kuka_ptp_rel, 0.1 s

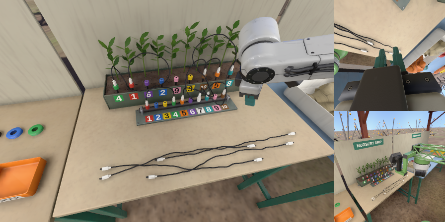R joints 61 102 -105 123 79 -92 15, 790 -174 194, 3 -41 -91, 72 -63 31, 19. Torso joints 459. Base. Head -12 50. Camera 518 179 535, 63 -13 -77, -21 -98 0

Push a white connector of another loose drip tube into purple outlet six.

PTP_REL {A1 -1.53, A2 -0.27, A3 -2.08, A4 0.76, A5 -0.46, A6 -1.49, A7 -0.55}
